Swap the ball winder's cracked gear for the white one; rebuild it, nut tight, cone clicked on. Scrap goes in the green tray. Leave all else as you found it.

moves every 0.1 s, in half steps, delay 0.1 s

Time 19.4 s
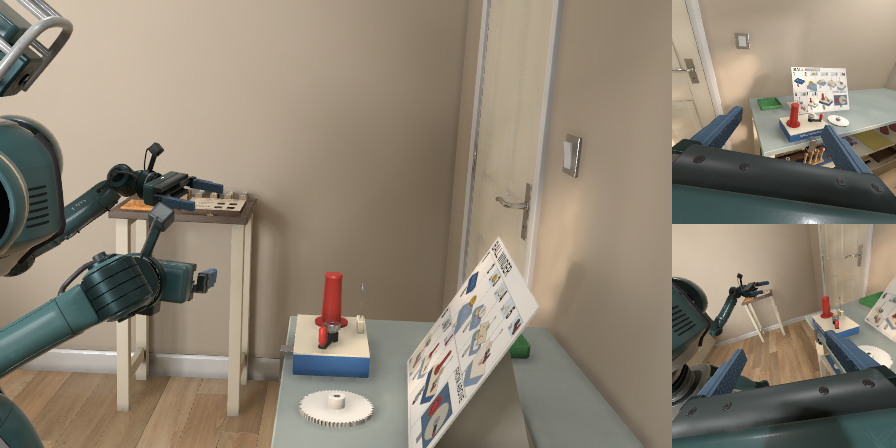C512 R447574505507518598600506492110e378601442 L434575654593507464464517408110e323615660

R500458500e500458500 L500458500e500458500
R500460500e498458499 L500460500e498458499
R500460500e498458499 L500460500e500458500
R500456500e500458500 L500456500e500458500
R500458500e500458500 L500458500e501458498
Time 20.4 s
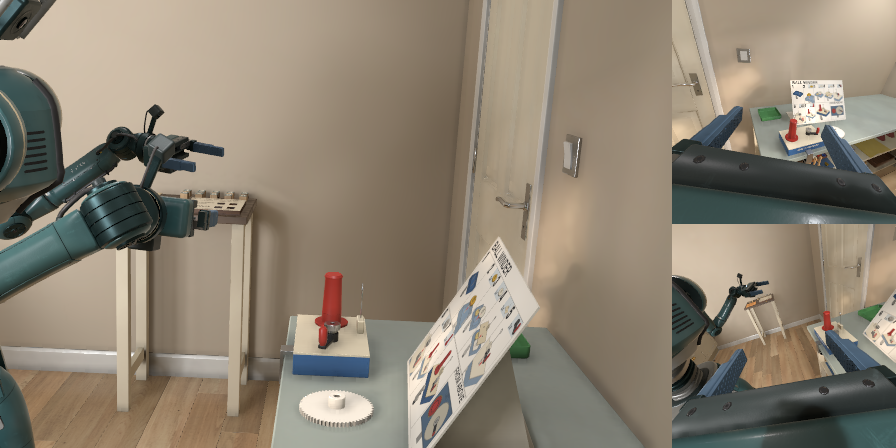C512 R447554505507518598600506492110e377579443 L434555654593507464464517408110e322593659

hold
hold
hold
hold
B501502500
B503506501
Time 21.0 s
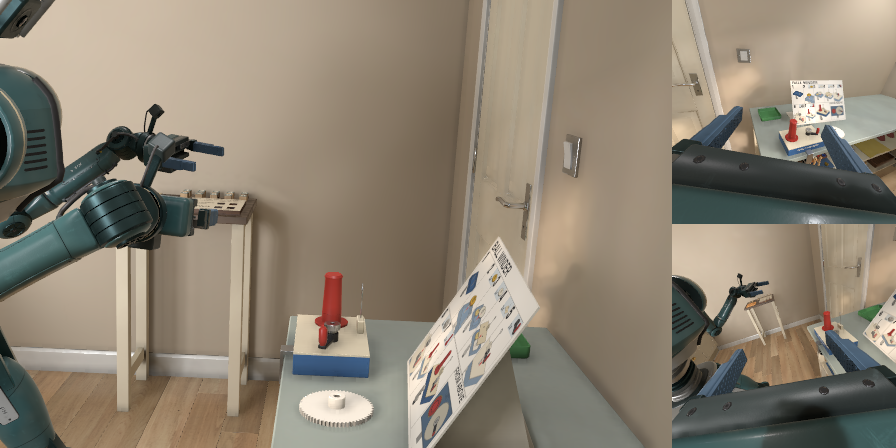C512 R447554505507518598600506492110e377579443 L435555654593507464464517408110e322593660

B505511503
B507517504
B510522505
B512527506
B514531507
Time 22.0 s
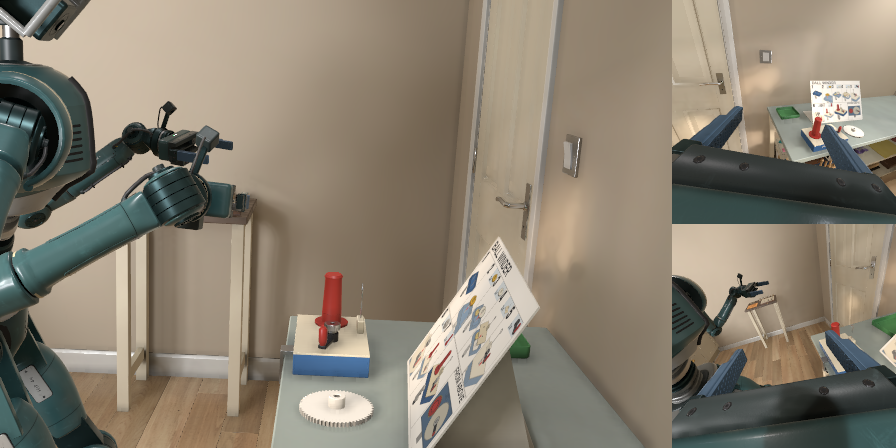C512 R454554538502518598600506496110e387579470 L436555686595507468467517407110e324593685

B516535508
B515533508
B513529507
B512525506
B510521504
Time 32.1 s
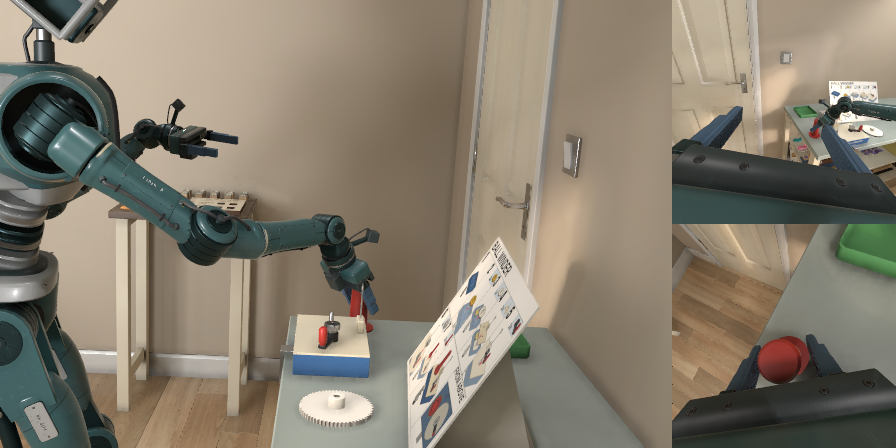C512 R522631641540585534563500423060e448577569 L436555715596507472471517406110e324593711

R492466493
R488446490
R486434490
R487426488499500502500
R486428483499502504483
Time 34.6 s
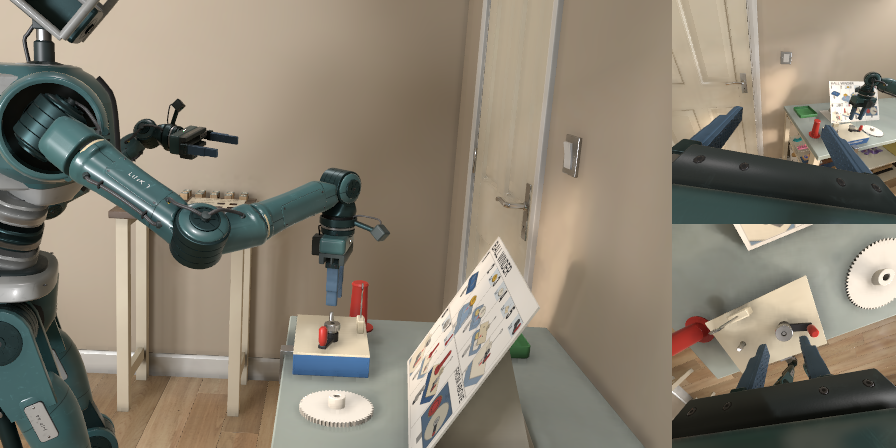C512 R505611590500600500484500401043e450570541 L436555715596507472471517406110e324593711

hold
R500514500
R500528500
R498532499
R498526499
R498528499
R500536500
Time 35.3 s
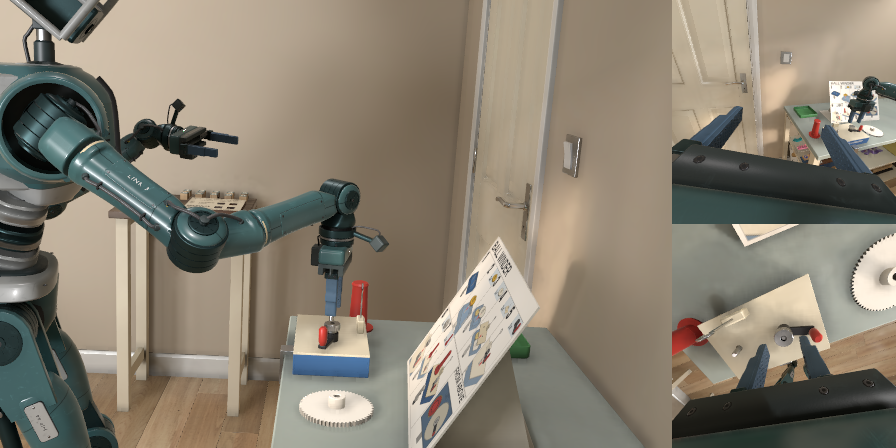C512 R505617590499600500484500401043e449572541 L436555715596507472471517406110e324593711

R500540500
R500536500
R499522502
hold
hold
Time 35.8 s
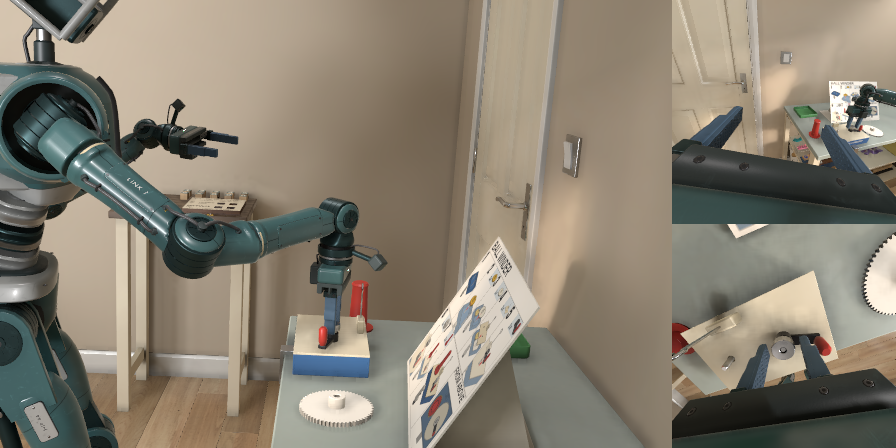C512 R505625590499600500484500401043e447575542 L436555715596507472471517406110e324593711

R500498500501500498473
hold
R501500498
hold
hold
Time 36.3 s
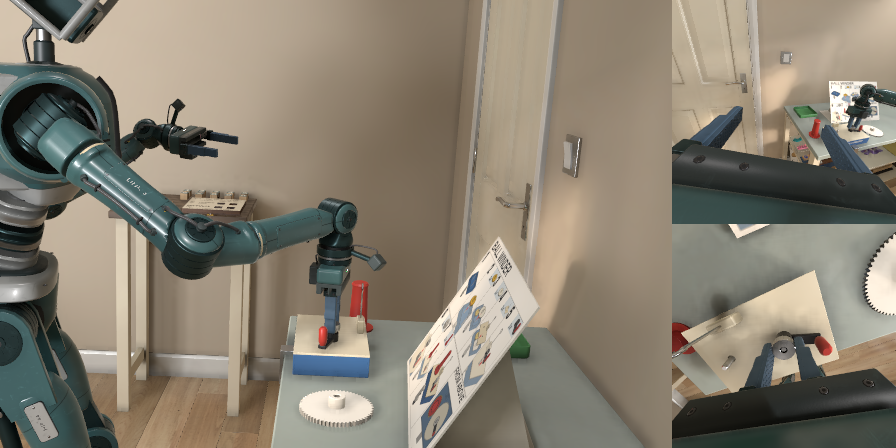C512 R505625590500600500484500401029e447575542 L436555715596507472471517406110e324593711

hold
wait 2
R500502500500458500500
R500502500498414499500
R500502500498394499500
R500502500498394499500
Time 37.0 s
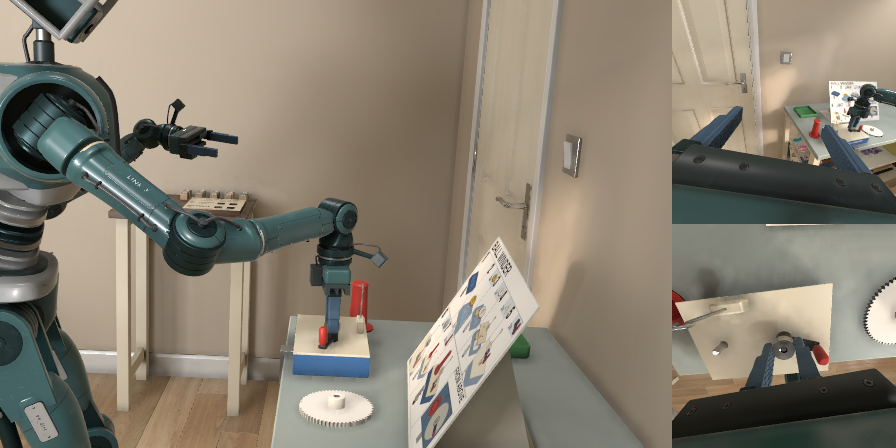C512 R505625590500600500522500403028e448573541 L436555715596507472471517406110e324593711

R500502500498394499500
R500502500500394500500
R500502500500394500500
R499502502501394498500e503492497
R499502502501394498500
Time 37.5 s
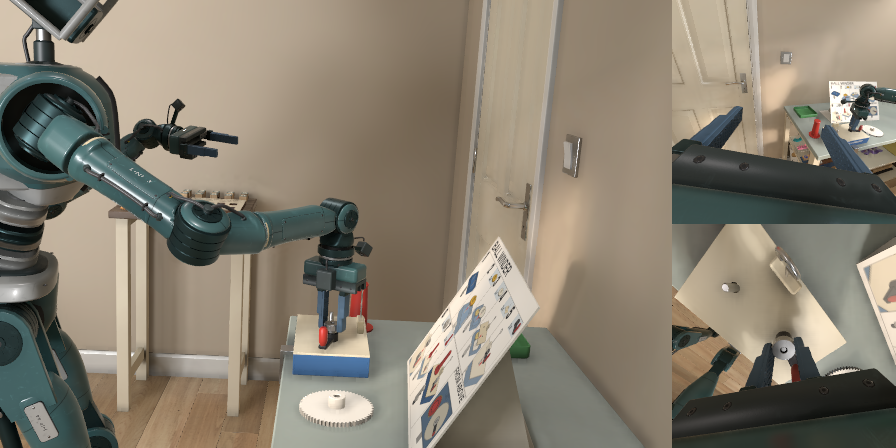C512 R505625590500600500593500463028e450568539 L436555715596507472471517406110e324593711

R499502502501394498500
R498502501500394500500
R498502501500394500500
R498502501501394498500
R498502501501394498500
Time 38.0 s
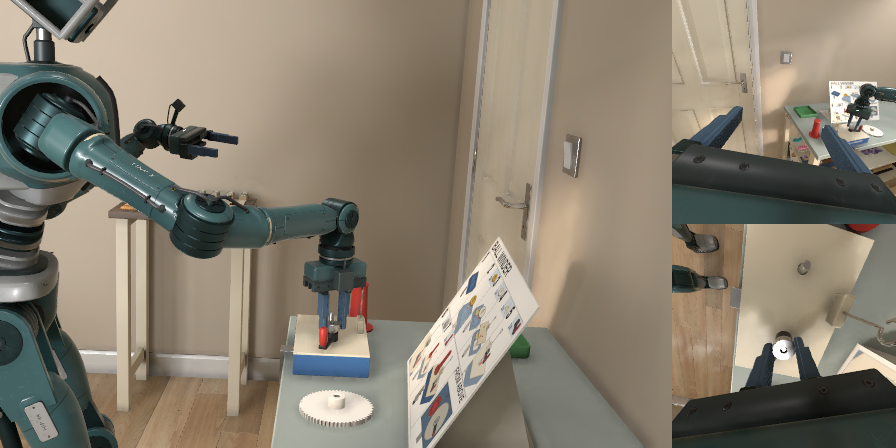C512 R505625590500600500578500563028e452564537 L436555715596507472471517406110e324593711

R498502501500394500500
R498502501500394500500
R496502501500394500500
R496502501500394500500
R496502499500394500500
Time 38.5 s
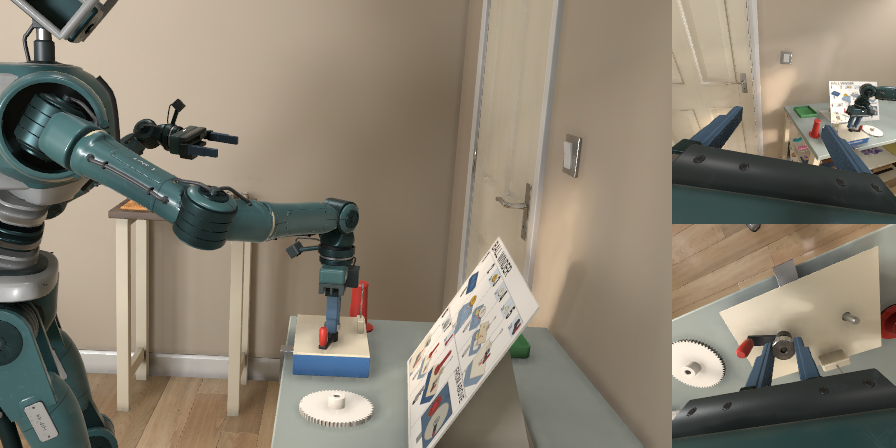C512 R505625590500600500502500600028e453562537 L436555715596507472471517406110e324593711

R496502499500402500500
R496502499500436500500
hold
hold
hold
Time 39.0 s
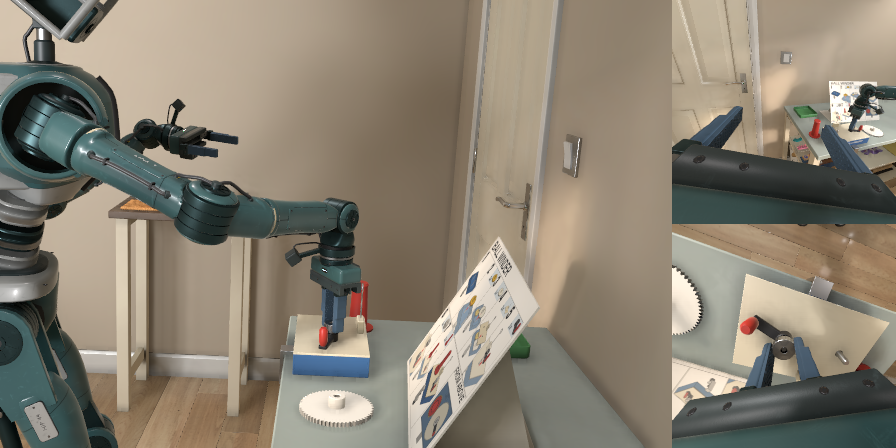C512 R505625590500600501448499585028e453560536 L436555715596507472471517406110e324593711

R500500500500500500500
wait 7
R500500500500500500511
hold
hold
hold
R500500500500510500500
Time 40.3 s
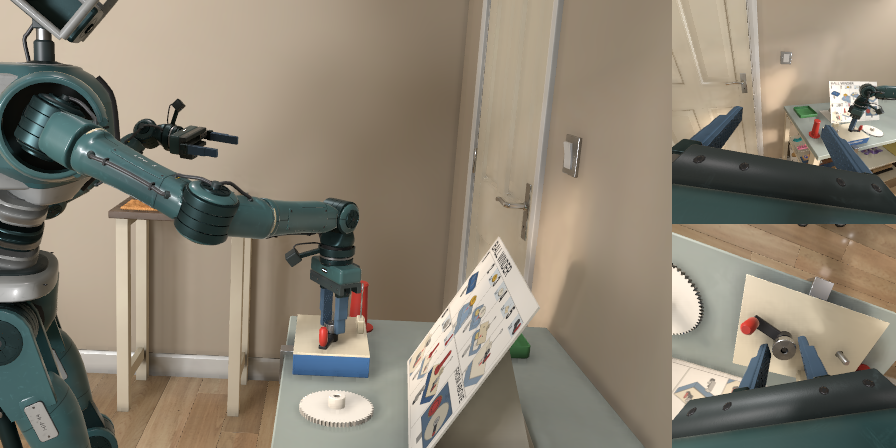C512 R505625590500600501448499585039e453560536 L436555715596507472471517406110e324593711

R498500499500548500500
R496502499500586500500
R498502499500604500500
R500500500499608502500
R500498500499608502500
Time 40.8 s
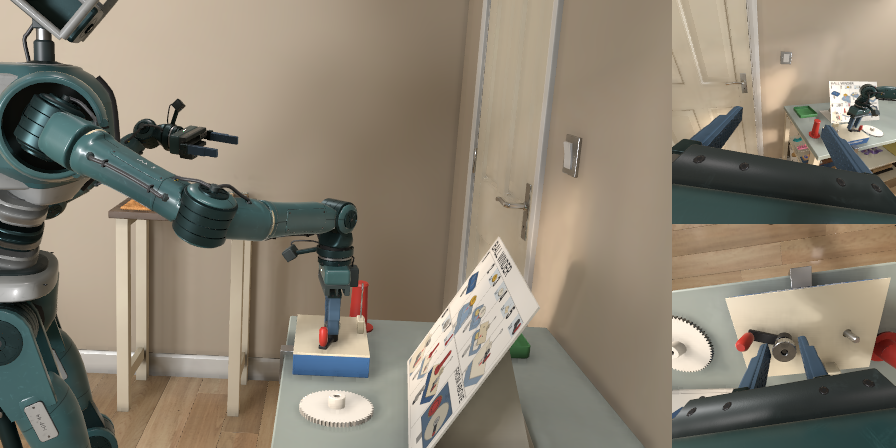C512 R505625590500600500497500600039e453561536 L436555715596507472471517406110e324593711

R500500500500608500500
R500500500500608500500
R500500500502608501500
R500500500502608501500
R500502500500608500500
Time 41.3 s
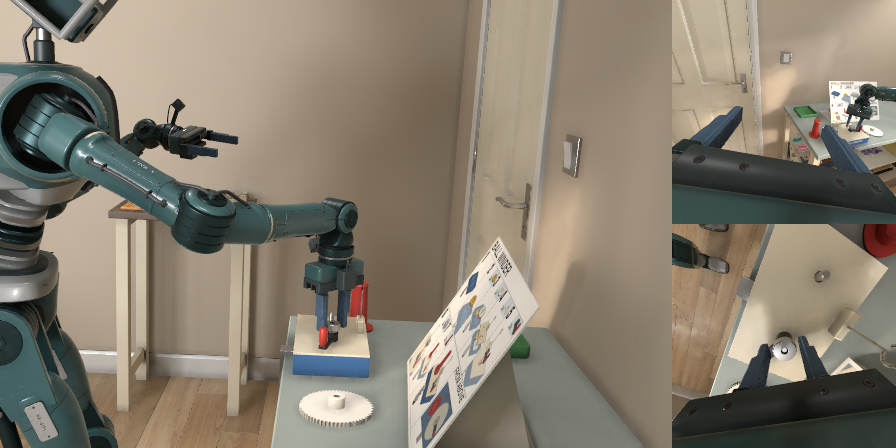C512 R505625590500600500582500558039e452563537 L436555715596507472471517406110e324593711

R500500500500608500500e494518507
R500500500500608500500
R500500500499608502500
R502500501502608501500
R500500500502608501500
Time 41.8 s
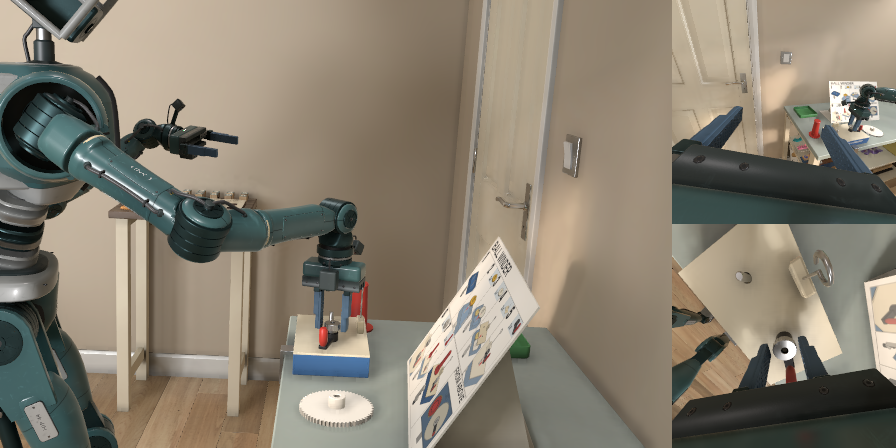C512 R505625590500600500593500464039e451567538 L436555715596507472471517406110e324593711

R500500500500606500500
R500500500499606502500
R500502500499608502500
R500500500500608500500e491522510
R500498500500608500500
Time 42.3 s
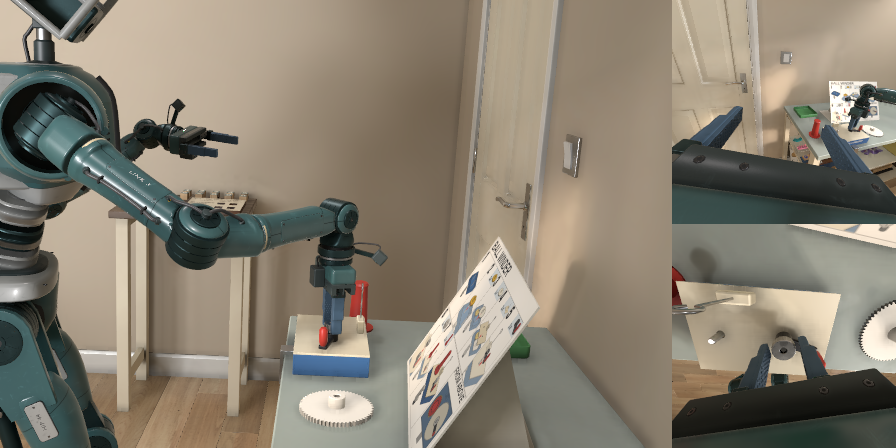C512 R505625590500600500522500402039e449570540 L436555715596507472471517406110e324593711

R500500500500608500500
R500500500500608500500
R500500500502608501500
R502500501502608501500
R500500500499606502500
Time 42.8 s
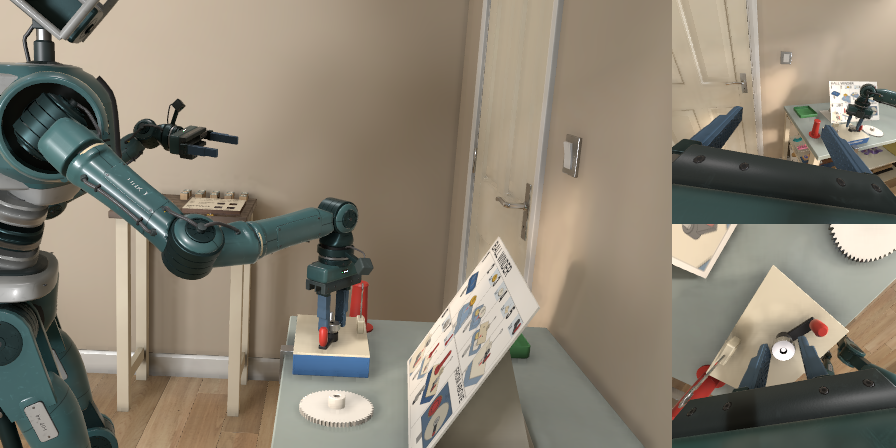C512 R505625590500600501424501435039e447576543 L436555715596507472471517406110e324593711

R500500500499606502500
R500500500500608500500
R500500500502608501500e493510508
R500500500502608501500
R500500500499598502500
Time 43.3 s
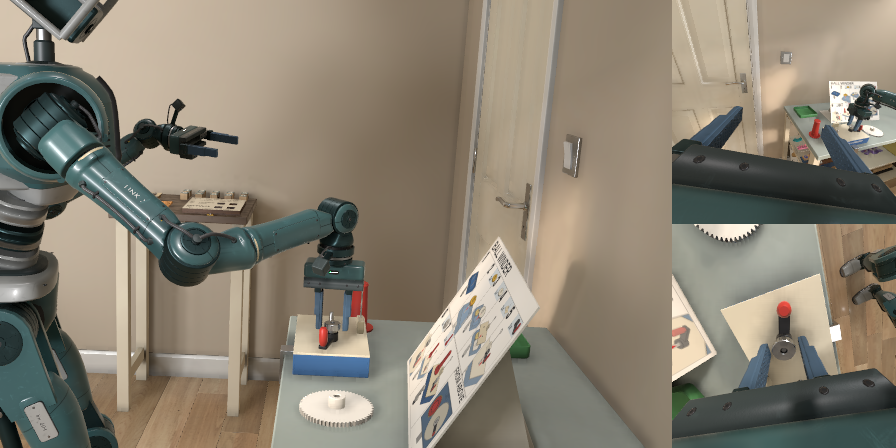C512 R505625590500600501404500527039e445580546 L436555715596507472471517406110e324592711

R499502502499560502500
hold
R500500500
R500498500501500498476
hold
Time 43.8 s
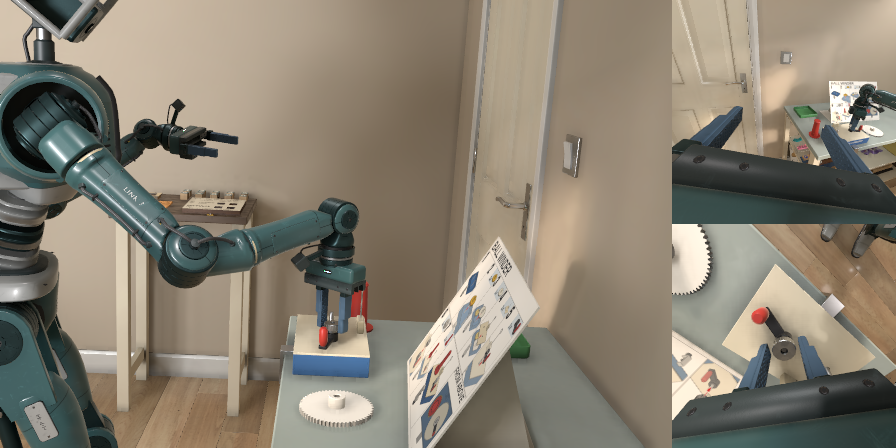C512 R505625590500600500420500560038e444581547 L436555715596507472471517406110e324593711

R500500500500500500500
hold
R500502500500490500500
R500502500500452500500
R500502500498412499500
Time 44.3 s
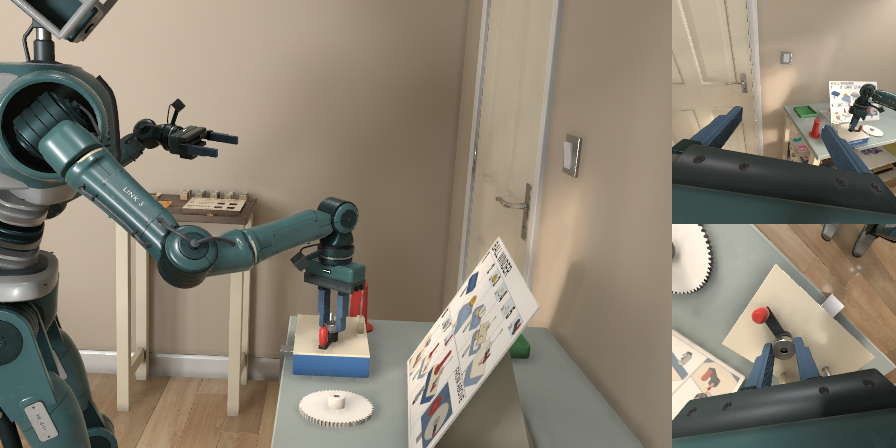C512 R505625590500600500419500558028e444581547 L436555715596507472471517406110e324592711

R500502500498396499500
R500502500498394499500
R500502500500392500500
R500502500501392498500
R500502500501392498500
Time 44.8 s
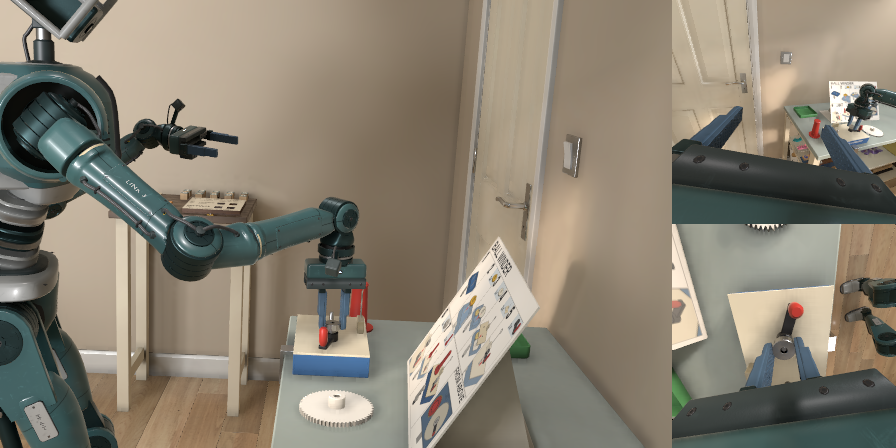C512 R505625590500600500404500473028e447576543 L436555715596507472471517406110e324592711

R500502500499392498500
R500502500499392498500
R500502500501392498500e505490491
R500502500500392500500
R500502500500392500500
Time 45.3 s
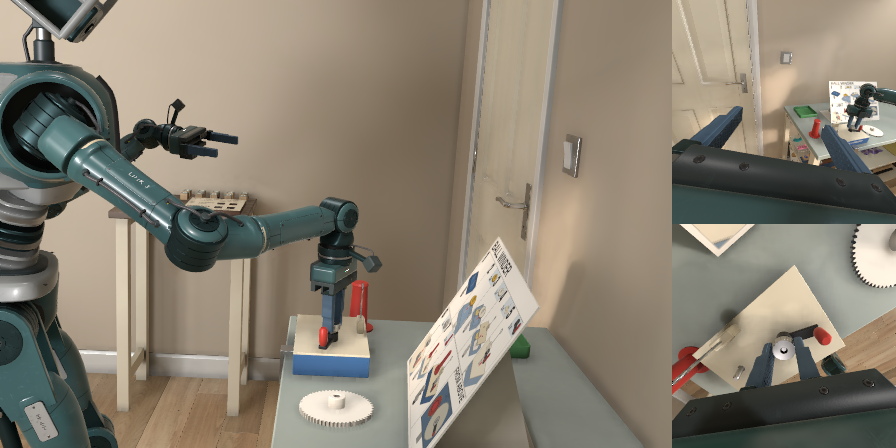C512 R505625590500600500469500405028e449571540 L436555715596507472471517406110e324593711

R498502499501392498500
R498502499501392498500
R498502499500392500500
R498502499500392500500
R498502499500392500500
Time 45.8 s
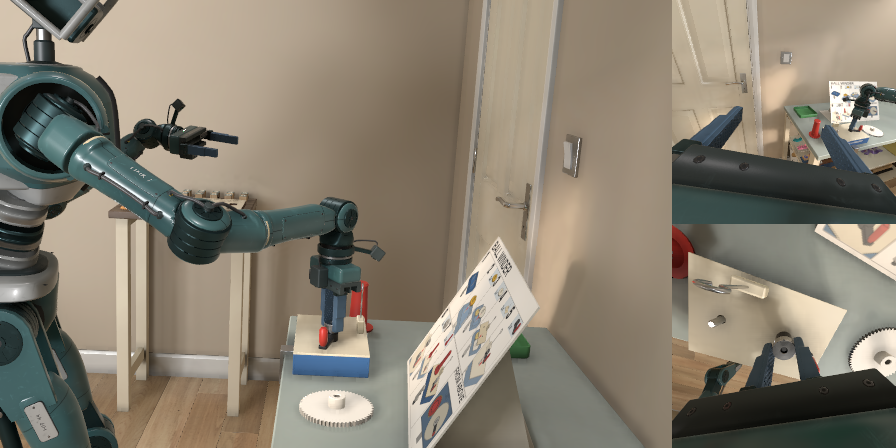C512 R505625590500600500562500421028e451567538 L436555715596507472471517406110e324593711

R498502499498392499500
R498502499498392499500
R498502499498392499500
R498502499498392499500
R498502499499392498500
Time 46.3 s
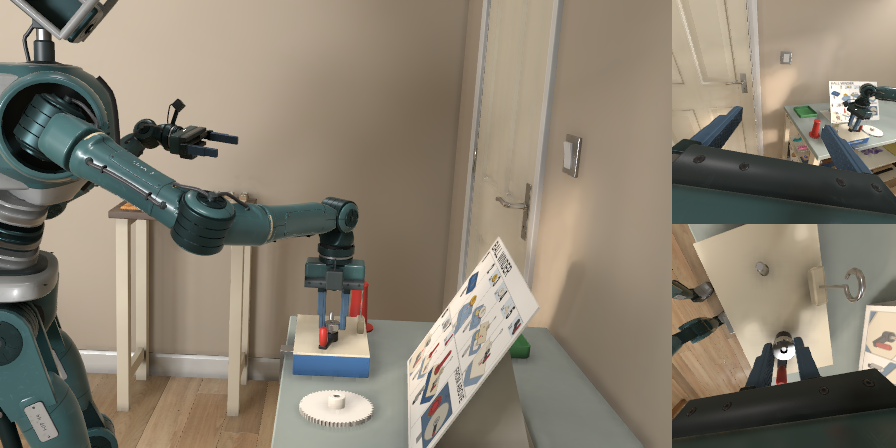C512 R505625590500600500600500508028e452563537 L436555715596507472471517406110e324593711

R498502499501392498500
R498502499500392500500
R498502499500392500500
R498502499501392498500e501498498
R498502499501392498500
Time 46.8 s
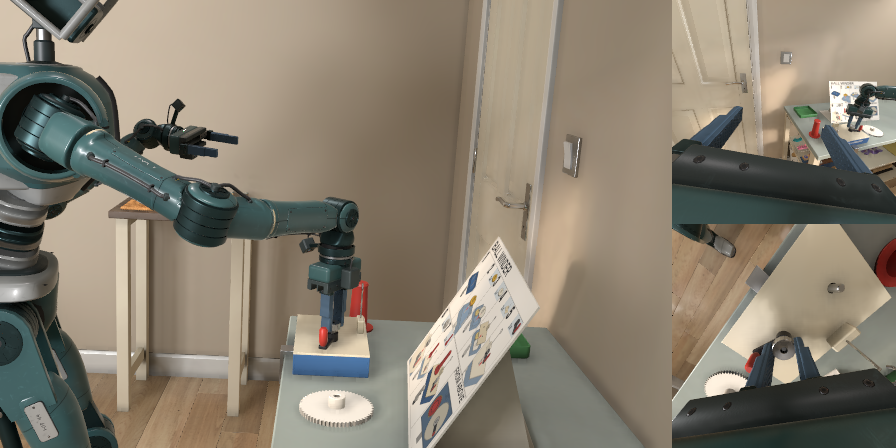C512 R505624590500600500549500587028e453560536 L436555715596507472471517406110e324593711

R498502499501392498500
R498502499500392500500
R496502499500402500500
R496502499500440500500
R496502499500478500500
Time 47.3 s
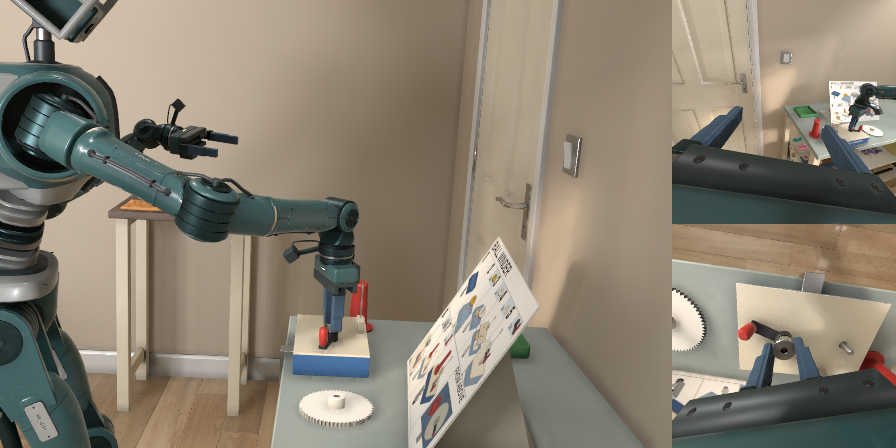C512 R505624590500600501451500587028e454558536 L436555715596507472471517406110e324593711

hold
hold
R500500500500500500500
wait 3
R500500500500500500511
hold
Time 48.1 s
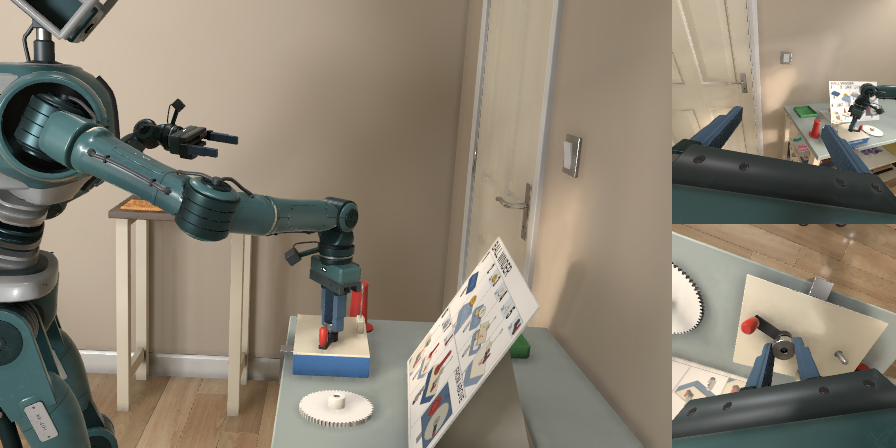C512 R505624590500600501447500585028e454558536 L436555715596507472471517406110e324593711

hold
hold
R500500500500506500500
R498500499500540500500
R498502499499580502500
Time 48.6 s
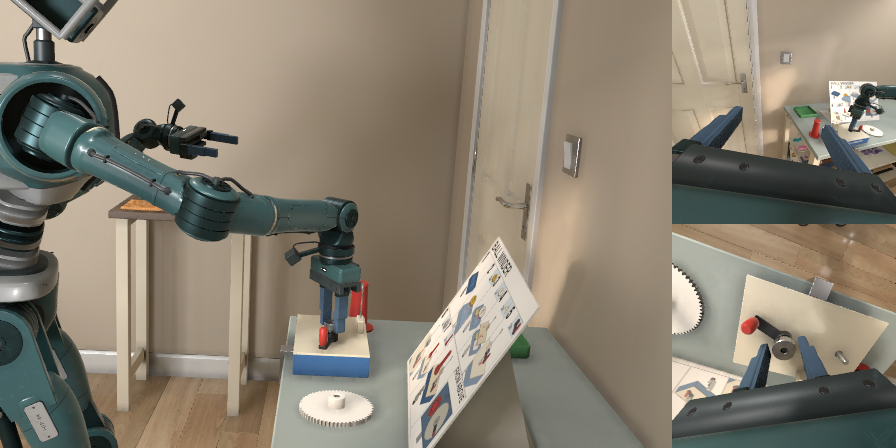C512 R505624590500600500451500587039e454558536 L436555715596507472471517406110e324593711

R498502499499602502500
R500500500500608500500
R500498500500608500500
R500500500500606500500
R500502500500606500500
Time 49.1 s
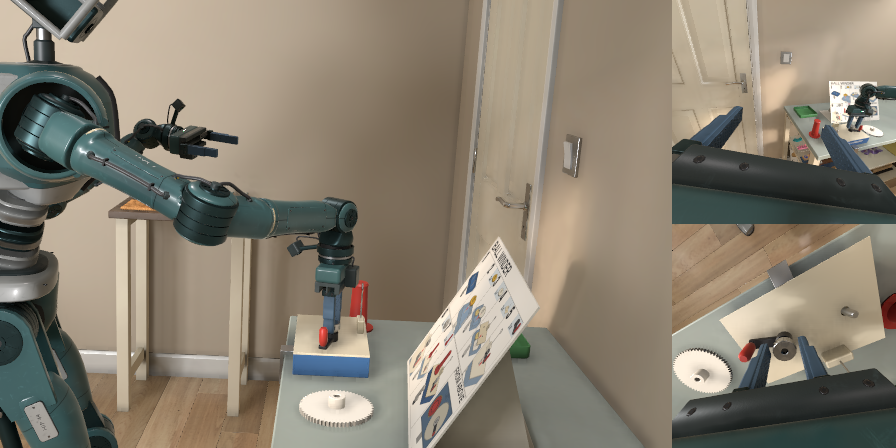C512 R505624590500600500532500595039e453560536 L436555715596507472471517406110e324593711

R500500500502606501500
R500500500502608501500
R500500500500608500500
R499500502500606500500
R501500502500606500500
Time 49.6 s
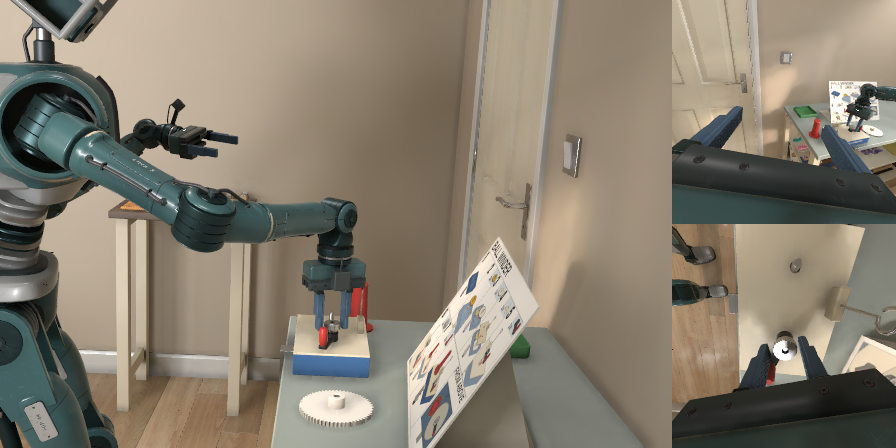C512 R505625590500600500596500527039e452563536 L436555715596507472471517406110e324593711

R500500500499606502500
R501500498502606501500e493520504
R500500500502608501500
R500500500500608500500
R502500501499606502500
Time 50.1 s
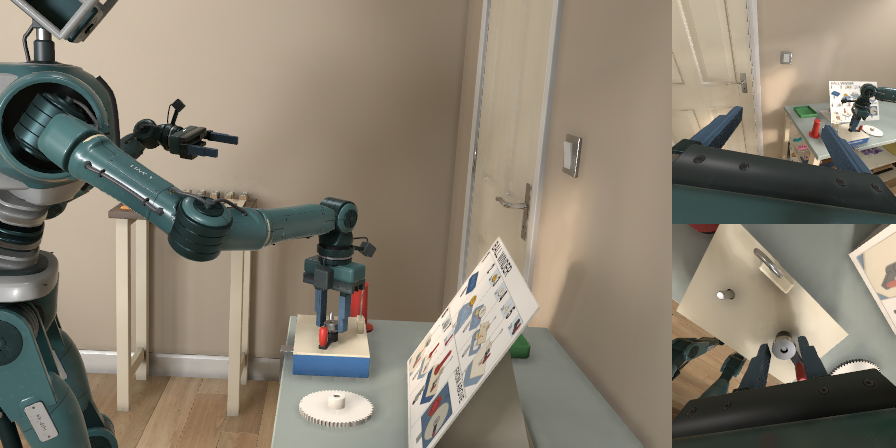C512 R505625590500600501570500428039e450567538 L436555715596507472471517406110e324593711

R500500500499606502500
R500500500500606500500
R500500500500606500500
R500500500500606500500
R500500500500608500500
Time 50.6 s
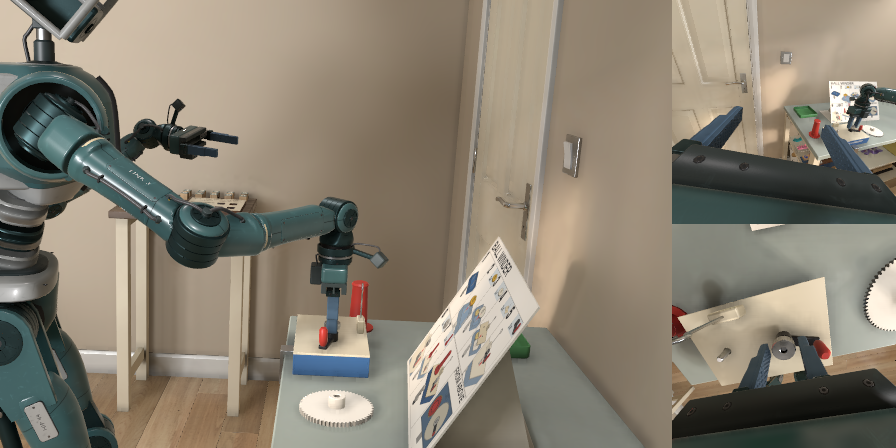C512 R505625590500600500490500401039e449570539 L436555715596507472471517406110e324593711

R500500500500608500500
R500500500501606502500
R502500501502606501500e490522514
R500500500500606500500
R500500500499606502500
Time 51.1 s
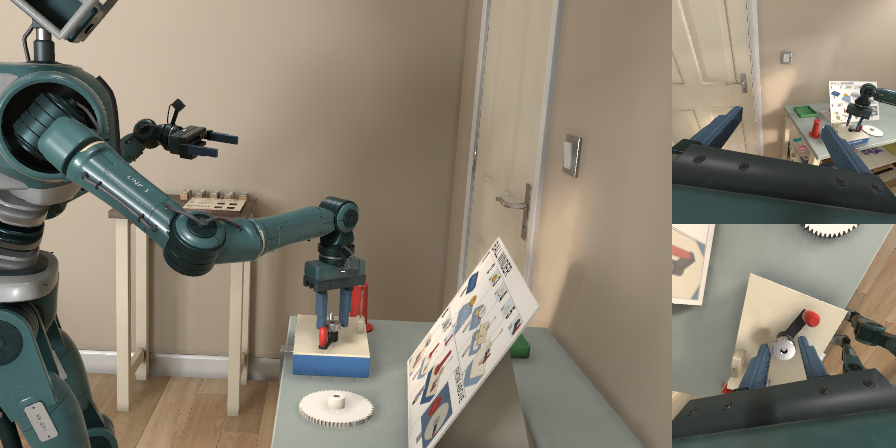C512 R505625590500600501408500462039e447575542 L436555715596507472471517406110e324593711

R500500500499606502500
R500500500500608500500
R500500500500602500500
R500500500502568501500
R500500500500528500500
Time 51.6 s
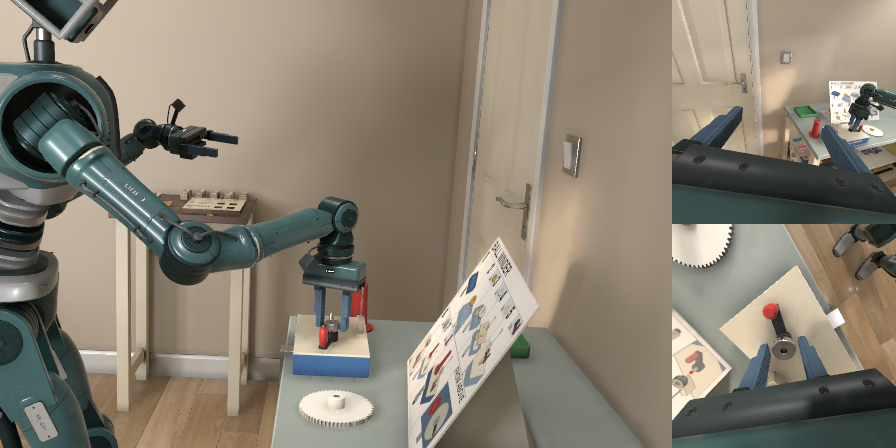C512 R505625590500600500411500545039e445579545 L436555715596507472471517406110e324593711

hold
R500500500500500500476
R500500500
hold
hold
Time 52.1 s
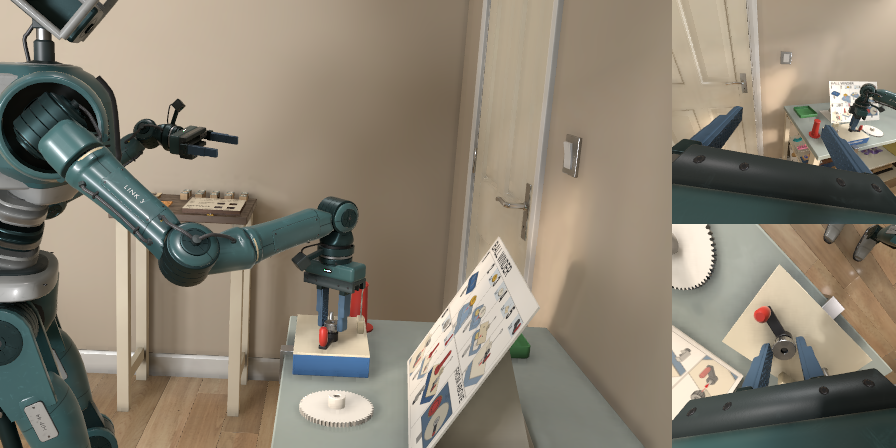C512 R505625590500600500417500556029e445579546 L436555715596507472471517406110e324593711

R500500500500494500500
R500500500500460500500
R500500500500420500500
R500500500498396499500
R500500500498392499500
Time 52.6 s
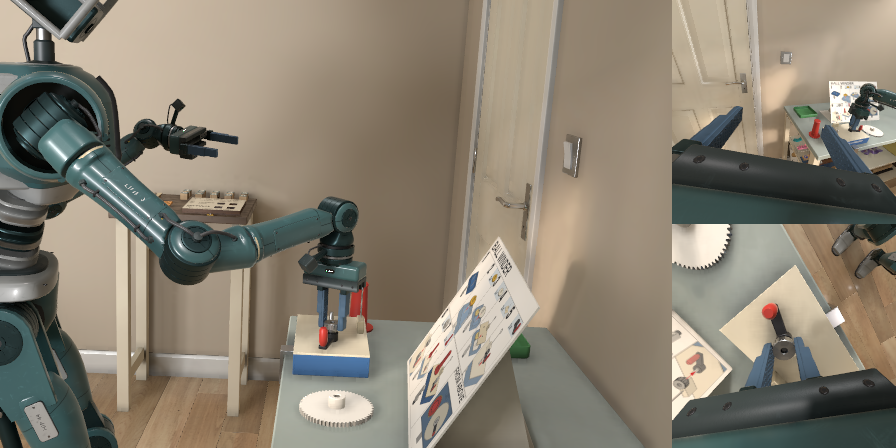C512 R505625590500600501405500530029e446578544 L436555715596507472471517406110e324593711

R500500500501392498500
R500500500501392498500
R498500499499392498500e505490491
R498500499499392498500
R498500499499392498500
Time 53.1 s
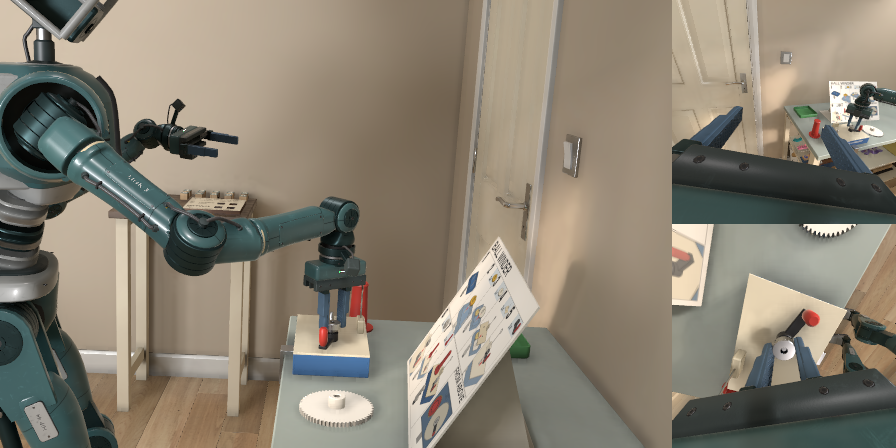C512 R505624590500600500422500437029e448573541 L436555715596507472471517406110e324593711

R498500499500392500500
R498500499500392500500
R498502499500392500500
R498502499500392500500
R498502499501392498500
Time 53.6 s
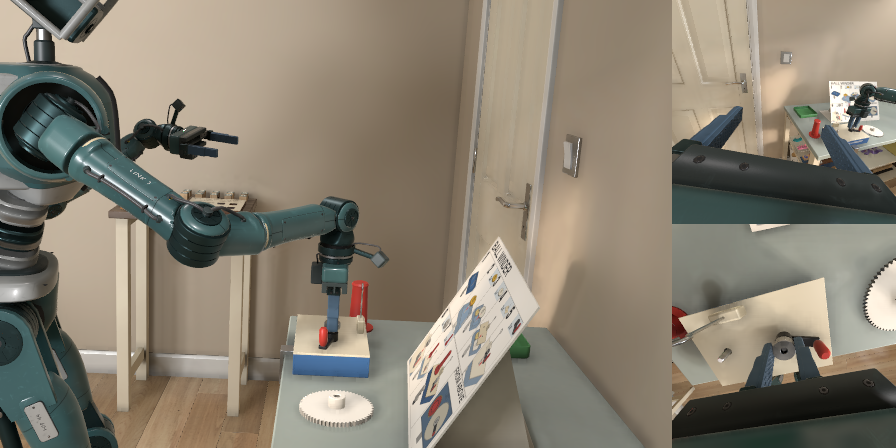C512 R505624590500600500509500400029e450569539 L436555715596507472471517406110e324593711

R498502499501392498500
R498502499500392500500
R498502499498392499500
R498502499498392499500
R498502499498392499500
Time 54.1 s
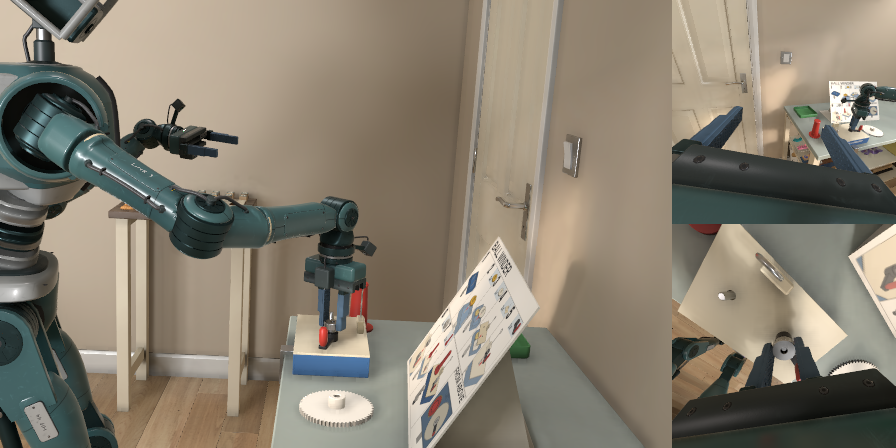C512 R505624590500600500588500452029e451565537 L436555715596507472471517406110e324593711

R498502499498394499500
R498502499498392499500
R498502499500392500500
R498502499501392498500
R498502499501392498500
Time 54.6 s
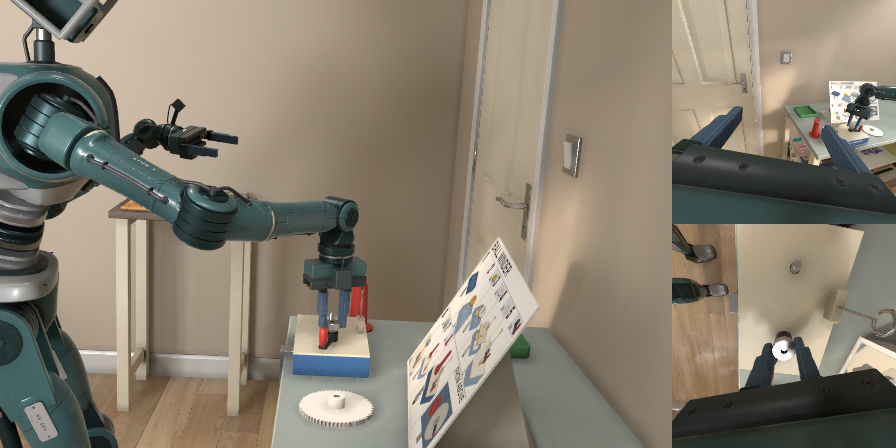C512 R505624590500600500589500546029e453561537 L436555715596507472471517406110e324593711

R498502499501392498500
R498502499498392499500
R498502499498392499500
R498502499500392500500e499498498
R498502499500392500500
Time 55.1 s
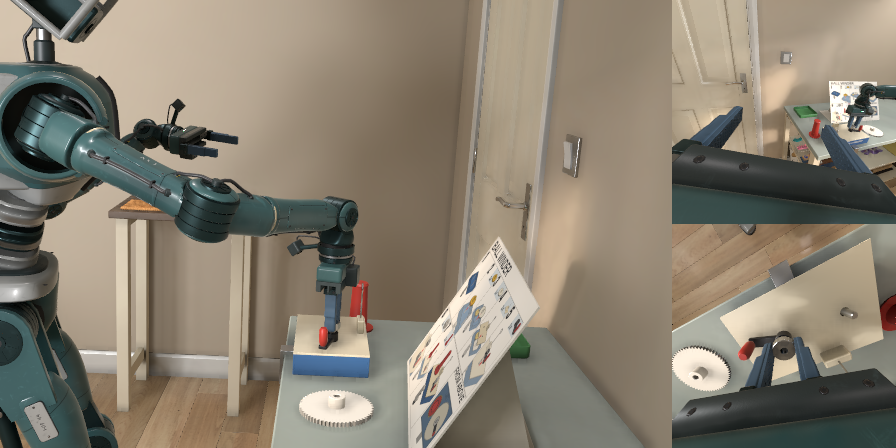C512 R505624590500600500501500600029e454558536 L436555715596507472471517406110e324593711

R498502499500396500500
R498502499500432500500
R498502499500472500500
hold
hold
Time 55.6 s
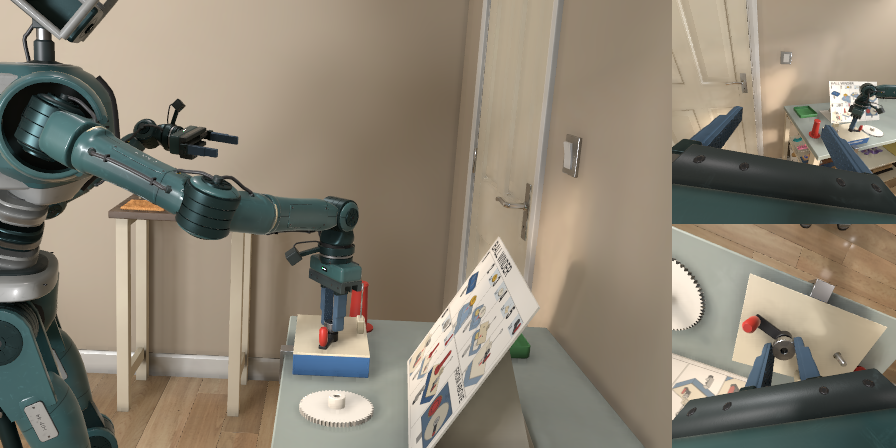C512 R505624590500600500444500583029e454558536 L436555715596507472471517406110e324593711

R500500500500500500500
hold
hold
hold
R500500500500500500510
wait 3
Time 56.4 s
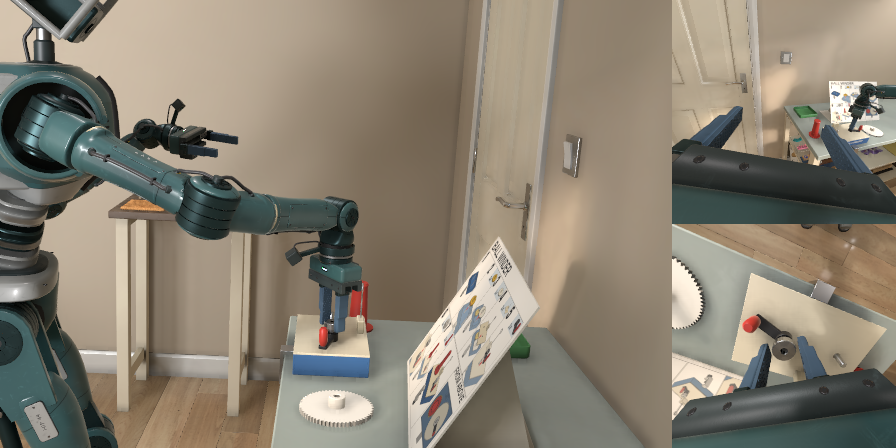C512 R505624590500600500443500582039e454558536 L436555715596507472471517406110e324593711

R500500500500502500500
R500500500500534500500
R498500499500574500500
R498502499500600500500
R498502499500606500500
R500500500500608500500
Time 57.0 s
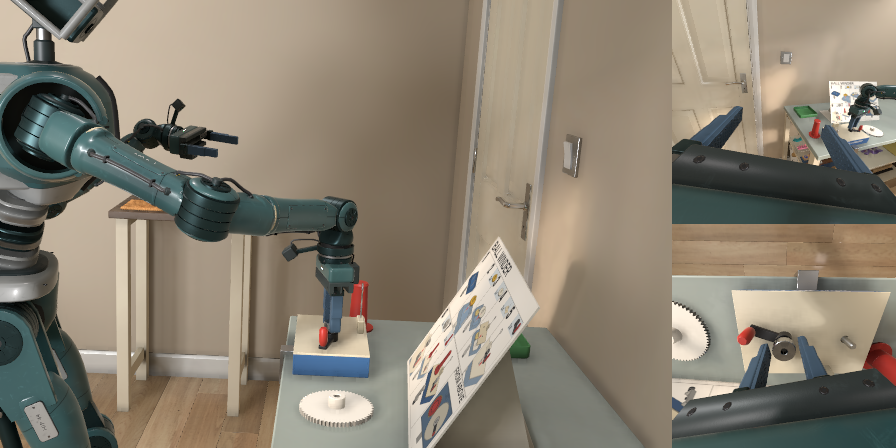C512 R505624590500600500485500599039e454559536 L436555715596507472471517406110e324593711

R502498501502608501500
R500500500502608501500
R500502500499608502500
R500500500499608502500
R500500500500608500500
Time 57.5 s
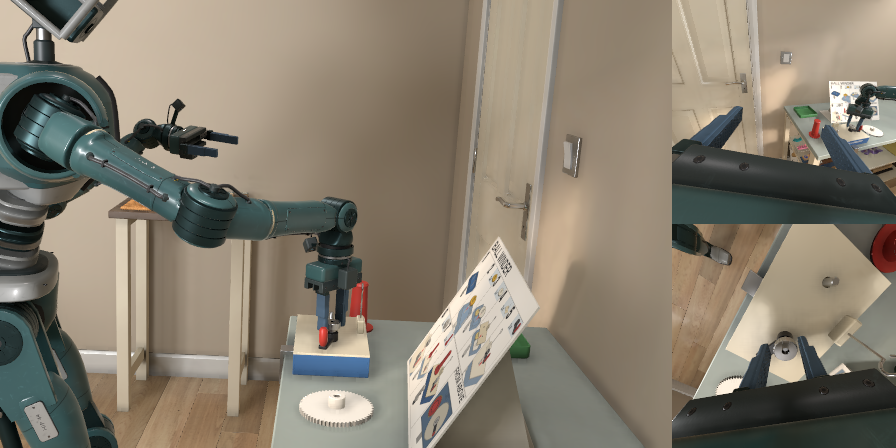C512 R505624590500600500580500560039e453561536 L436555715596507472471517406110e324593711

R499500502500608500500
R499500502500608500500
R500500500500608500500
R500500500502606501500e493518502
R500500500502606501500
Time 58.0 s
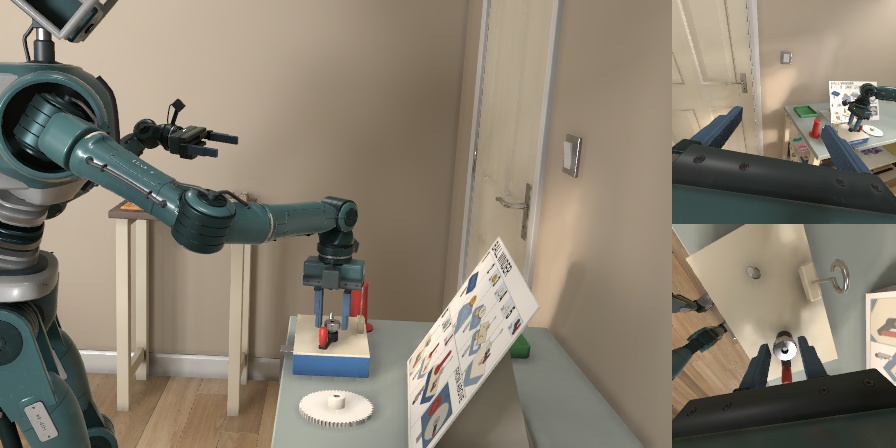C512 R505624590500600500597500476039e452563537 L436555715596507472471517406110e324593711

R500500500500608500500
R500500500500608500500
R500500500500608500500
R500500500499608502500
R500500500499608502500
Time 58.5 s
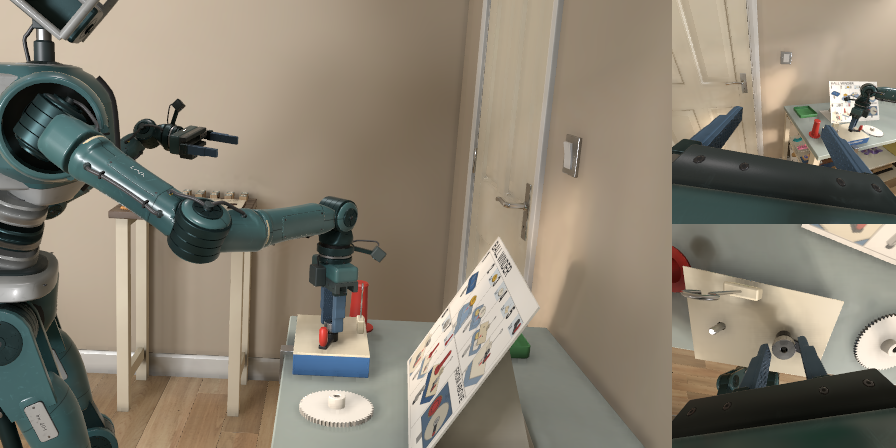C512 R505624590500600500524500403039e450568538 L436555715596507472471517406110e324593711

R502500501500608500500
R500500500500608500500
R500500500502606501500e491520510
R500500500502608501500
R500500500499608502500
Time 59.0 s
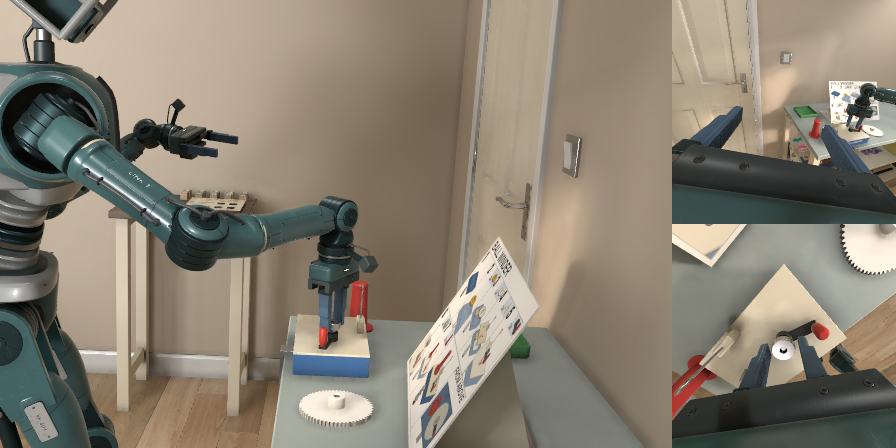C512 R505624590500600501433500426039e448573540 L436555715596507472471517406110e324592711

R500500500499608502500
R500500500500608500500
R500500500500608500500
R500500500500606500500
R502500501500606500500
